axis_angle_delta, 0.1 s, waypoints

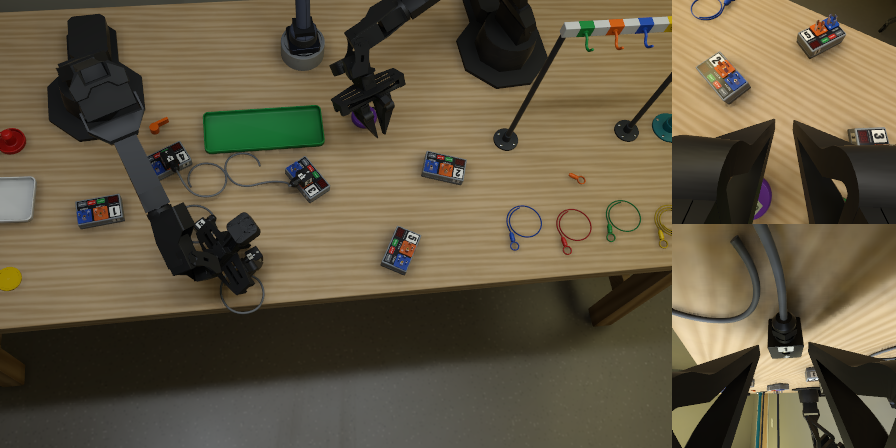R 490 -185 33, -27 61 -75, -92 -40 0, 44. L 295 103 119, 50 20 -85, 37 -93 0, 16. Camera 1023 -213 1412, -38 14 -92, 19 98 7

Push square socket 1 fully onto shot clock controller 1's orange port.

right position: -0.1 0.3 -0.7; gripper: 4.4
left position: 0.0 0.0 -0.1; rotation: -0.11 -0.97 -0.22 0.3
